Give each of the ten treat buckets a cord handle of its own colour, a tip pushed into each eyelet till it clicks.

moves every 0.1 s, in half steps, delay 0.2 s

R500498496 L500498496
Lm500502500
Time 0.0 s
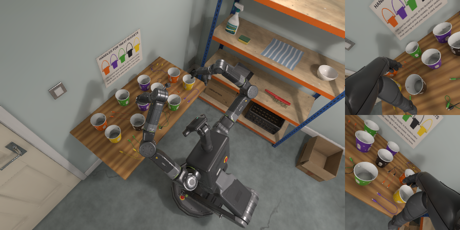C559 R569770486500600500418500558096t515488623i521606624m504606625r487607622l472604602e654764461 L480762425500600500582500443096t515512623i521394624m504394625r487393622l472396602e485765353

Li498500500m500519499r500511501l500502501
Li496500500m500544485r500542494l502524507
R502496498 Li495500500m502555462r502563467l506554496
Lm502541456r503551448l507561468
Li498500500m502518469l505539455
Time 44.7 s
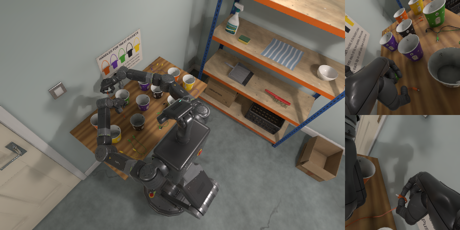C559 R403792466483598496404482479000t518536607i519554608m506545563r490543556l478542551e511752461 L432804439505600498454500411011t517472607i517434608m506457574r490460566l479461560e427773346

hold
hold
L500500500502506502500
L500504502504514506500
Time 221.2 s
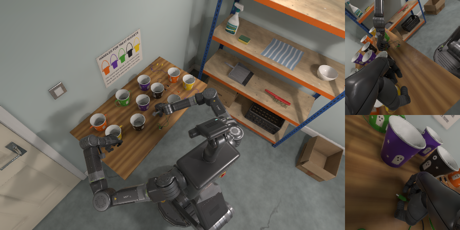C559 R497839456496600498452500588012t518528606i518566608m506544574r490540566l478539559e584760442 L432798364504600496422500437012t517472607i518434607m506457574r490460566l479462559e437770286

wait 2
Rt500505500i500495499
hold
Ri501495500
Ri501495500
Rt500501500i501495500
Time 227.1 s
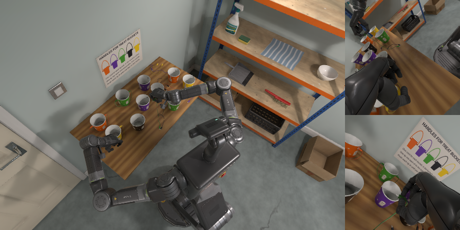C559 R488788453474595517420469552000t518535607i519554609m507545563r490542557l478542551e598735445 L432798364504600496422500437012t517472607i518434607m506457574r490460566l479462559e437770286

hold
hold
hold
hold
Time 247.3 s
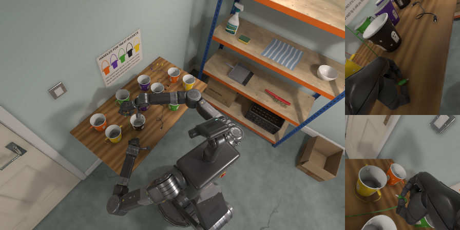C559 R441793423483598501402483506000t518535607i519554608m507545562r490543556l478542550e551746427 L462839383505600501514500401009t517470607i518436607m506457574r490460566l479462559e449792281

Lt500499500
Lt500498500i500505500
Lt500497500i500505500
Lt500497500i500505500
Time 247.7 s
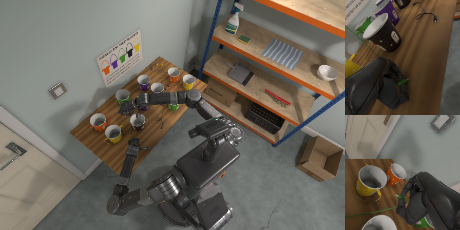C559 R441793423483598501402483506000t518535607i519554608m507545562r490543556l478542550e551746427 L462839383505600501514500401003t517467606i518441608m506457574r490460566l479462559e449792281

Lt501497500i501505500
Lt500500499i500502498m500500499
Lt501498498i501503497m500500497r500500497l500499498
Ll501500497
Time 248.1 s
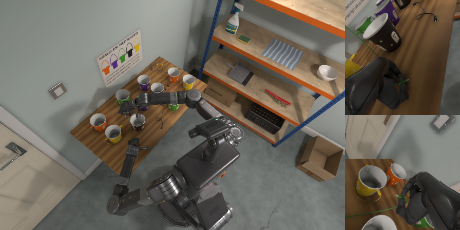C559 R441793423483598501402483506000t518535607i519554608m507545562r490543556l478542550e551746427 L462839383505600501514500401000t517465607i519445609m506457574r490460566l479462559e449792281

Lt501496499i501504499m500500497r500500497l501499497
Lm500500497r500500497l501499498
Lm500500497l501499498
Li500504498m500500497r500500497l500500498
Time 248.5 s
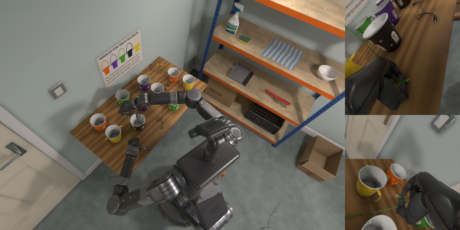C559 R441793423483598501402483506000t518535607i519554608m507545562r490543556l478542550e551746427 L462839383505600501514500401000t518465606i519445608m506457571r490460563l479461556e449792281

hold
Lt500495498i501505497m500500497r500499498l500499498
L502496500t501490495i502509494m500499498
L502492500t501486493i503513492m500499498r500499498
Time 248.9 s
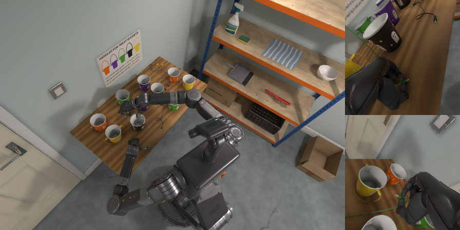C559 R441793423483598501402483506000t518535607i519554608m507545562r490543556l478542550e551746427 L462839383505600501514500401000t518465606i519445608m506457567r490460560l479460554e449792281

L502486500m500499498r500499498l500499499
R504494500 L502478500t501486493m500499498
R504486500 L502462500i503514491r500499498l500499499
R504478500498502500500 L502442500m500500499
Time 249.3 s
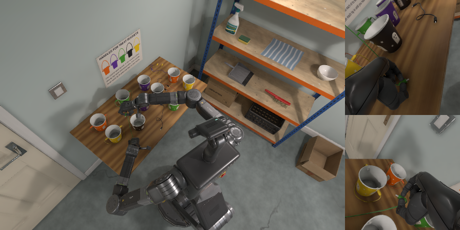C559 R441793423483598501402483506000t518535607i519554608m507545562r490543556l478542550e551746427 L462838383505600501514500401000t518464606i519445608m506455565r490458558l479459552e449792281

R502468498 L502420500
R502458498498504498500 L502404500
R502450500498506498500 L502392500
R504450500496506498500 L502386500
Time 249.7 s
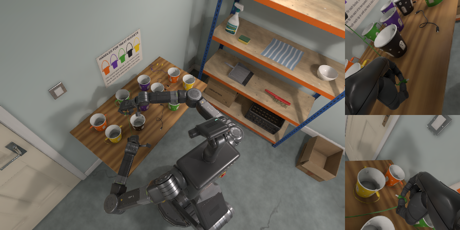C559 R441787423483599500402483507000t518535607i519554608m507545562r490543556l478542550e551743427 L462823383505600501514500401000t518463606i519445608m506455563r490458556l478458551e445787283

R510450502496506500500 L500386502500500500500
R518456502496508498500 L496392504502498500500
R538466503496510498500e528470520 L484404512506494500500
R558480503494512496500 L474418520510492500500
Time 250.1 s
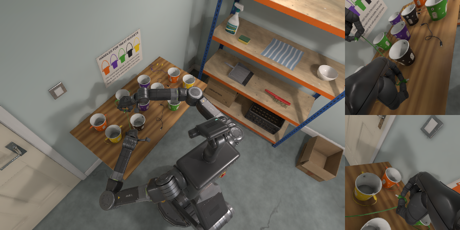C559 R442779423484599499402484512000t518535607i519554608m507545562r490543556l478542550e551740427 L462804383505600501514501401000t518463606i519445608m506455563r490458556l478458551e442782287

R582494509492514496500 L460434529516488498500
R600502510492516496500 L451444535520486498500
R612508510490518496500 L445452539522484500500
R614510510490518494500e595492540 L449454543522484502500e498494512
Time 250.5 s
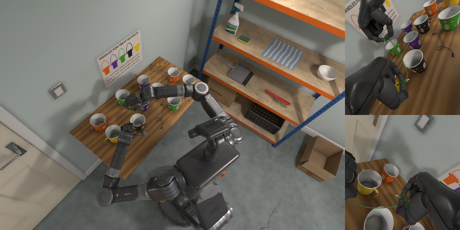C559 R454776424486599496403487521000t518535607i519554608m507545562r490543556l478542550e560735433 L455789388505599510521509403000t518463606i519445608m506455563r490458556l478458551e439778292

R612512518490516494500e593494532 L467462545520484502500
R608508528492514494500e594496526 L491470548518486500500
R603508540494510496500 L527480552514490500500
R599504550494508496500 L557486557510492500500
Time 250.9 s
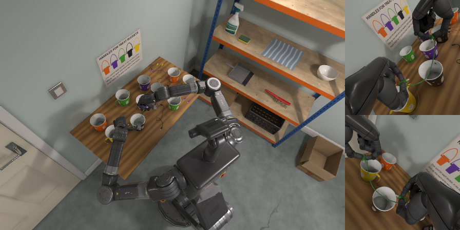C559 R475778427487599492406491533000t518535607i519554608m507545562r490543556l478542550e579734442 L446781397503597524531522408000t518463606i519445608m506455563r490458556l478458551e438777294

R595504558496506496500 L583496559506494502500
R591500562496506498500 L595498560506494502500
R591500562496506498500e592506500 L599500560506496502500
R589500563498506498500e588502495 L599500560506496500500e536520595
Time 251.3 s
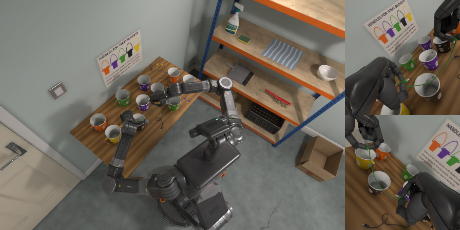C559 R495779437489599489408494539000t518535607i519554608m507545562r490543556l478542550e598736445 L458779409502595530536528411000t518463606i519445608m506455563r490458556l478458551e441780307

R589498563498504498500 L599500560504496500500
R587494563498504498500 L597494560506496500500
R589504563496506496500 L599502558506496500500
R587500565496506498500 L597500558506496500500
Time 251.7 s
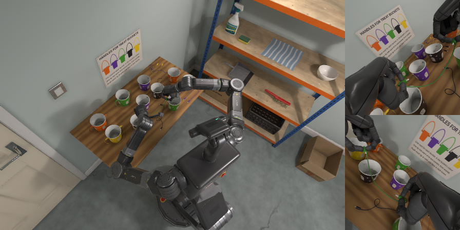C559 R512779450489599488409495542000t518535607i519554608m507545562r490543556l478542550e616737444 L477779422501594534538531413000t518463606i519445608m506455563r490458556l478458551e448784326

R587498563498506498500 L597500558506496500500
R587498563498506498500e562504477 L597500558506498500500e563496577
R587500561498506498500e556502477 L597500558506496500500e567490573
R585498561498504498500t500514493i504485488e548504479 L593498556506496500500e569488567
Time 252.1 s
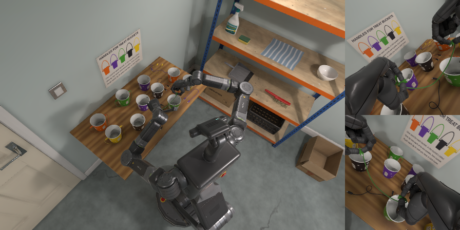C559 R530780463490598486411497546000t518535607i519554608m507545562r490543556l478542550e631740441 L496780434500593537541534415000t518463606i519445608m506455563r490458556l478458551e460786343

R577498555498504498500e540506481 L587500551e569490559
R567500547498504498500e530504485 L573500543504498500500e551480549
R549500531 L553498531504498500500e527468538
R530496519500502498500 L532498519504498500500e508464526
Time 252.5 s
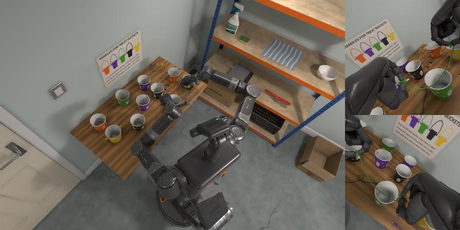C559 R546780475490598484413499549000t518535607i519554609m507545562r490543556l478542550e641740436 L515780445500592540542536417000t518463606i519445608m506455563r490458556l478458551e473784356

R514496508 L516498508e502476514
hold
hold
hold
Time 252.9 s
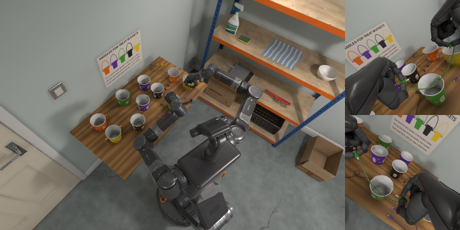C559 R552780479491598484413500550000t518535607i519554609m507545562r490543556l478542550e644741435 L521780450499591541543538418000t518463606i519445608m506455563r490458556l478458551e476778362

hold
hold
R496496496 L498496496
hold
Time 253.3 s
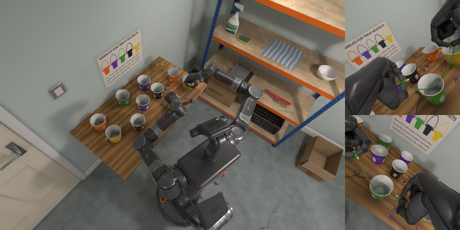C559 R552780479491598484413500550000t517535607i519554609m507545562r490543556l478542550e644741435 L521780450499591541543538418000t518463606i519445608m506455563r490458556l478458551e476778362

hold
R498498496 L498498496
hold
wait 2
R500512496498504502500 L500514496500496500500e498494502
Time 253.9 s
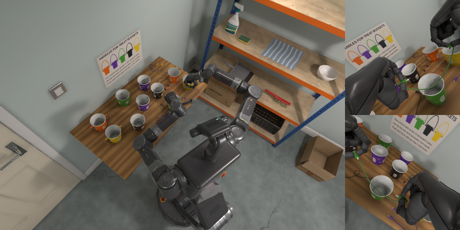C559 R552780479491598484413500550000t517535607i519554609m507545562r490543556l478542550e643741435 L520780449499591541543538418000t518463606i519445608m506455563r490458556l478458551e476778362

R502530496498508502500 L502532494500490500500e494488504
R504560496496516502500 L502562492498480502500e496482508
R502582496496522504500 L502584492498474502500e504478512
R496592500494524504500 L498592498498472502500e512480516
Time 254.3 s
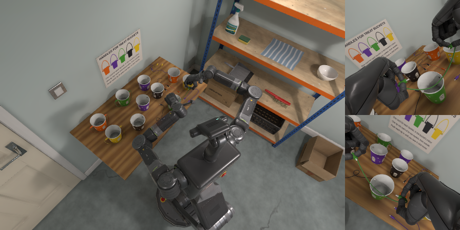C559 R552785478489598483415500553000t517535607i519554609m507545562r490543556l478542550e644741435 L521784449497591541547538420000t518463606i519445608m506455563r490458556l478458551e475777362

R488586508496522504500 L490586508500472502500e522496514
R474572518498520502500 L476574522500476502500e528510512
R462558529500516502500 L469558535500482500500e526514508
R457544531500510502500 L465546539498490500500
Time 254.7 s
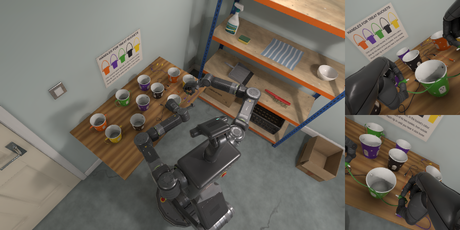C559 R550802480484597482424500565000t517535607i519554609m507545562r490543556l478542550e644745434 L519802450488591539561538430000t518463606i519445608m506455563r490458556l478458551e477774364

R458540529500506500500 L469540537500494500500
R470534521502504500500 L476534526
R480532514 L484532516
R492528506 L494528506500500500500
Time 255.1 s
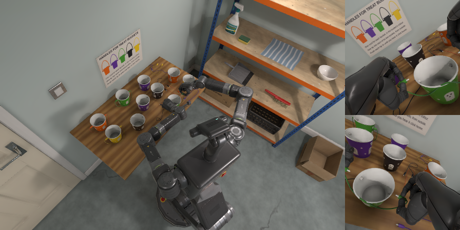C559 R542812486483597482429500570000t517535607i519554609m507545562r490543556l478542550e636749439 L513812458485592537566537435000t517463606i519445608m506455563r490458556l478458551e481777365

R496526500 L498526500
R498520496 L500520498
R498514496 L498514498
hold
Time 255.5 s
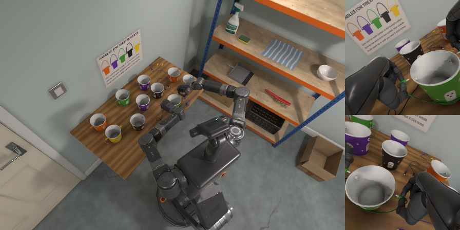C559 R541818488482597483429500571000t517535607i519554609m507545562r490543556l478542550e632752440 L511818460485592537566537435000t517463606i519445608m506455563r490458556l478458551e483779364

R500500498
hold
hold
R500498496 L504496502
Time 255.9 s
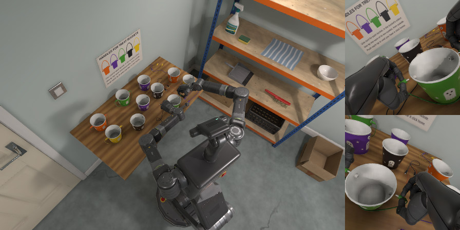C559 R540820488482597483429500571000t517535607i519554609m507545562r490543556l478542550e631753440 L511820460485592537566537435000t517463606i519445608m506455563r490458556l478458551e483780364

R498500496 L510496504
R496502496 L510496506
R496500494 L508496504
R496498494 L504496502
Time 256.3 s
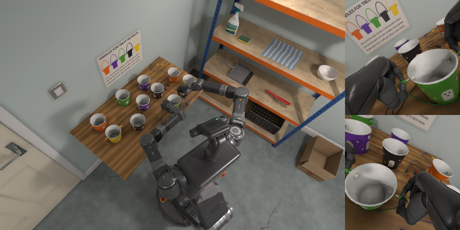C559 R540820487482597483429500571000t517535607i519554609m507545562r490543556l478542550e631753440 L513819461485592537566537435000t517463606i519445608m506455563r490458556l478458551e485780365

R496496494 L502496500
R496496494
R496496492 L500498498t501488493i503514489r499499499l500500499
R494498492
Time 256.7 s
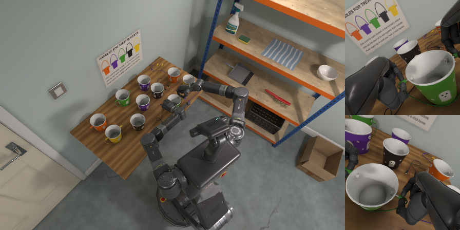C559 R540820487482597483429500571000t517535607i519554609m507545562r490543556l478542550e631753440 L513819461485592537566537435000t518463606i519445608m506455563r490458556l478458551e486780365

R494498492
hold
hold
R500496496 L498498496
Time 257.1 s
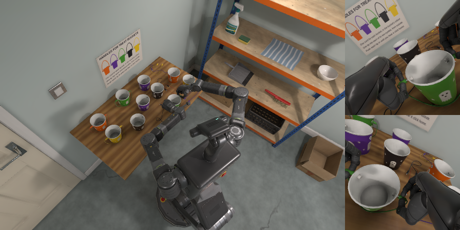C559 R539820486482597483429500571000t517535607i519554609m507545562r490543556l478542550e630753440 L513819461485592537566537435000t517464606i519445608m506455563r489457556l478458551e486780365

R500496498 L498498494
L498500494e498496500
L498502496e500496502
Le502496502
L498500496
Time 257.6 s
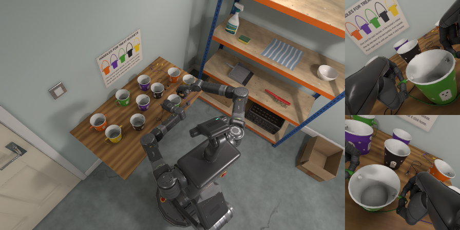C559 R539820486482597483429500571000t517535607i519554609m507545562r490543556l478542550e630753440 L513820461485592537566537435000t518464606i519445608m506455563r489457556l478458551e485780365

hold
hold
hold
L500500500
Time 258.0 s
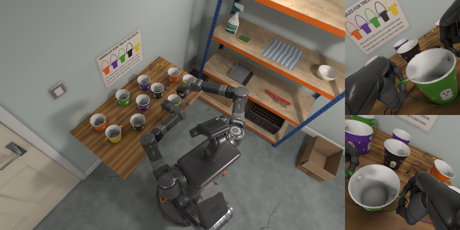C559 R539820486482597483429500571000t517535607i519554609m507545562r490543556l478542550e630753440 L513820461485592537566537435000t518464606i519445608m506455563r489457556l478458551e485779365

L502500500
L504500500
L504498500
L502498502
L502496502
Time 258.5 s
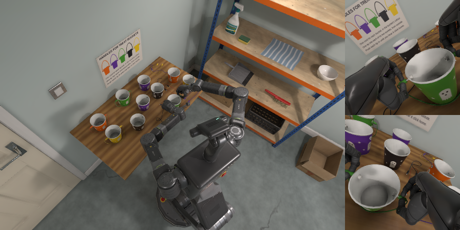C559 R539820486482597483429500571000t517535607i519554609m507545562r490543556l478542550e630753440 L513821461485592537566537435000t518464606i519445608m506455563r489457556l478458551e486780365

hold
hold
hold
L498498494
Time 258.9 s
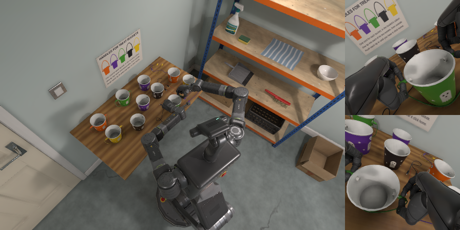C559 R539820486482597483429500571000t517535607i519554609m507545562r490543556l478542550e630753440 L513820462485592537566537435000t518464606i519446608m506455563r489457556l478458551e486779366

L496498490
L492498488
L492498488500498500500
R500498498500496500500 L500496490500496500500
R498496498502490502500 L508494492498492502500
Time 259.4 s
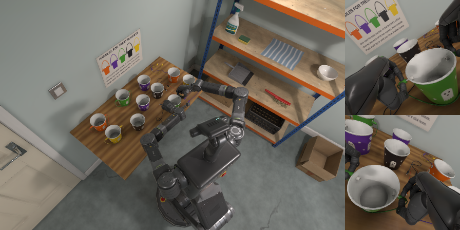C559 R539820486482597483429500571000t517535607i519554609m507545562r490543556l478542550e630753440 L512821461485592537566537435000t518464606i519446608m506455563r489457556l478458551e485780365

R498496498502488502500 L512492494496490504500
R498496500502490502500 L510492494496490504500
hold
R498496498502498500500
